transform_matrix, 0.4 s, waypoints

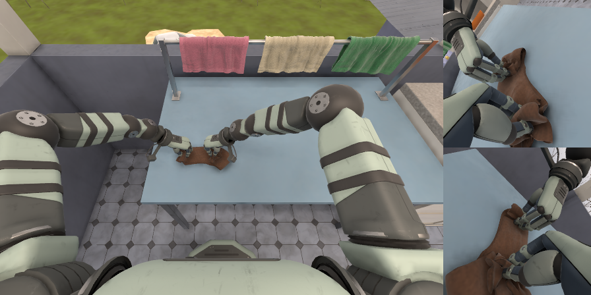R 510 37 826, -1 0 -100, 29 96 0, 0, tips 13 33 106, 18 44 106, 6 44 106, -10 38 102. L 511 152 816, 1 0 -100, -17 99 0, 3, tips 13 -30 105, 18 -45 106, 5 -45 106, -11 -40 103. Base. Head 0 57. Camera 124 1 1477, 54 0 -84, 0 -100 0
right matrix: -0.956 0.294 -0.008 0.510 0.294 0.956 0.003 0.037 0.008 0.000 -1.000 0.826; gripper: 0.000; thumb: 0.013 0.033 0.106; index: 0.018 0.044 0.106; middle: 0.006 0.044 0.106; ring: -0.010 0.038 0.102
left matrix: -0.986 -0.167 0.007 0.511 -0.167 0.986 -0.003 0.152 -0.007 -0.004 -1.000 0.816; gripper: 0.003; thumb: 0.013 -0.030 0.105; index: 0.018 -0.045 0.106; middle: 0.005 -0.045 0.106; ring: -0.011 -0.040 0.103
base: 0.000 0.000 0.000
head: 0.000 1.000

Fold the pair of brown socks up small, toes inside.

right matrix: -0.956 0.293 -0.008 0.510 0.293 0.956 0.003 0.037 0.009 0.001 -1.000 0.825; gripper: 0.033; thumb: 0.013 0.016 0.104; index: 0.018 0.065 0.105; middle: 0.003 0.062 0.105; ring: -0.011 0.058 0.102
left matrix: -0.986 -0.167 0.005 0.511 -0.167 0.986 0.000 0.153 -0.005 -0.001 -1.000 0.813; gripper: 0.000; thumb: 0.018 -0.069 0.081; index: 0.016 -0.021 0.093; middle: 0.004 -0.033 0.099; ring: -0.011 -0.038 0.102
